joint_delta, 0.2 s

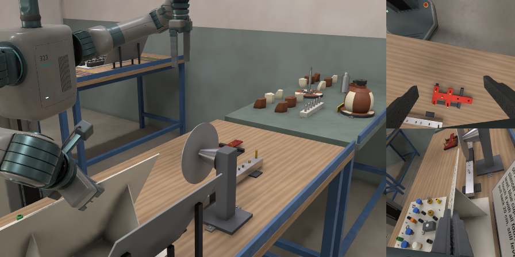R joints 88 69 -91 66 -38 97 -60, 562 -479 246, -11 78 -62, 82 -28 -50, 3. L joints 112 68 -83 121 -68 109 -123, 446 376 370, 0 0 -100, 0 100 0, 128. Torso joints 768. Base. Camera 998 -1124 648, -30 89 -33, 95 32 -1

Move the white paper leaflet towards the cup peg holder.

R499504500507501494504540 B500500500
